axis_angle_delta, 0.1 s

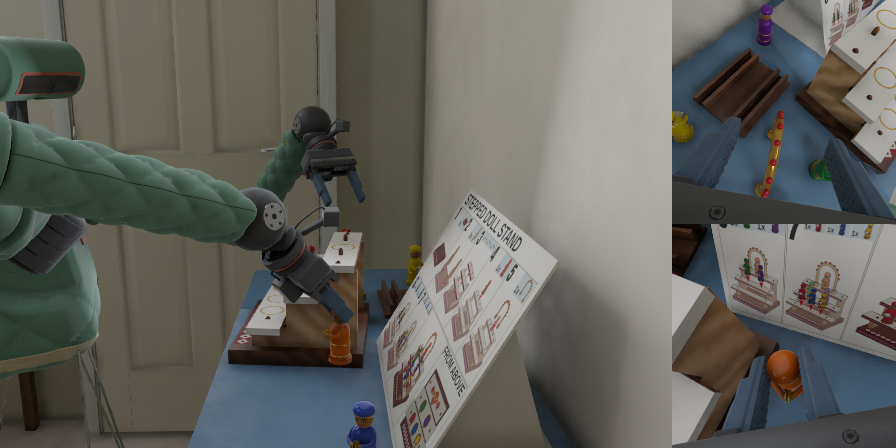R 496 -572 116, 64 9 -76, 13 -99 0, 25. L 682 -173 210, 7 -71 -71, -100 -9 0, 72. Camera 119 -1446 468, 38 90 -22, 92 -39 -1

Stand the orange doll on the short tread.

right position: 0.0 -0.1 4.9; rotation: 0.00 0.01 -1.00 2.3; gripper: 1.9
left position: 0.0 0.0 0.0
